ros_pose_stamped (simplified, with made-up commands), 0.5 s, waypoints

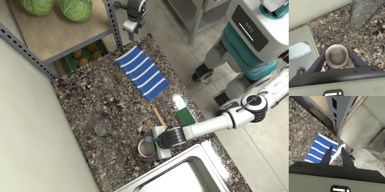R 549 -309 133, 7 -10 -99, -86 -51 -1, 36. L 765 208 70, 44 -14 -89, -29 -96 0, 89. Camera 781 293 1147, -12 -27 -95, -88 48 -3
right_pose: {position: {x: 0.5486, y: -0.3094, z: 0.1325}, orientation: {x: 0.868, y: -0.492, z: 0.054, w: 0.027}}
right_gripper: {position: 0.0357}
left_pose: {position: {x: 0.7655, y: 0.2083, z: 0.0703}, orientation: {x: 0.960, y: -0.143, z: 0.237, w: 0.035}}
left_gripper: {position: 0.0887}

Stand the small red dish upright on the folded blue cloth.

right_pose: {position: {x: 0.5484, y: -0.3095, z: 0.1326}, orientation: {x: 0.868, y: -0.492, z: 0.054, w: 0.027}}
left_pose: {position: {x: 0.6626, y: 0.0508, z: 0.0767}, orientation: {x: 0.961, y: -0.141, z: 0.236, w: 0.034}}
left_gripper: {position: 0.0759}
